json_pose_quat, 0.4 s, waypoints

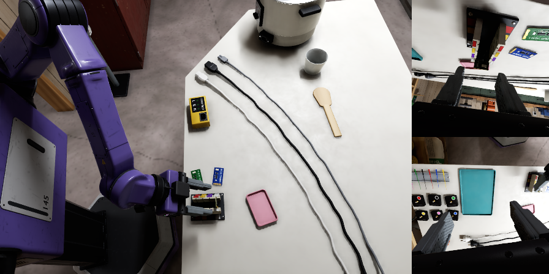R 416 -359 324, 0 0 -100, 0 100 0, 94. L 474 -116 85, 70 -14 -70, 20 98 0, 52. Camera 502 -287 726, 2 47 -88, 97 -22 -10
{"right": {"position": [0.416, -0.359, 0.324], "rotation": [0.000, 0.000, -1.000, 0.000], "gripper": 0.094}, "left": {"position": [0.474, -0.116, 0.085], "rotation": [0.387, 0.093, 0.917, -0.038], "gripper": 0.052}}

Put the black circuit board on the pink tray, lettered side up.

{"left": {"position": [0.484, -0.117, 0.076], "rotation": [0.423, 0.092, 0.901, -0.042], "gripper": 0.042}}
